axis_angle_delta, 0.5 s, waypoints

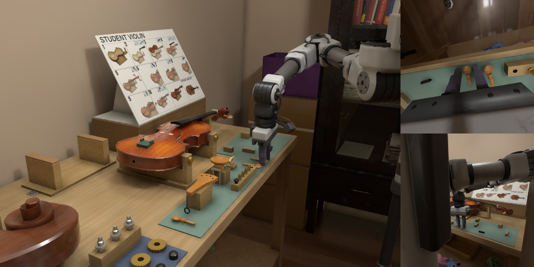R 542 -2 4, -1 -12 -99, 13 98 -12, 28. Base. Camera 342 1081 464, 34 -88 -33, -93 -36 0

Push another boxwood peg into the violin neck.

position: 0.0 0.0 0.0; rotation: -0.93 0.32 -0.17 0.1; gripper: 0.0
base: 0.0 0.0 0.0
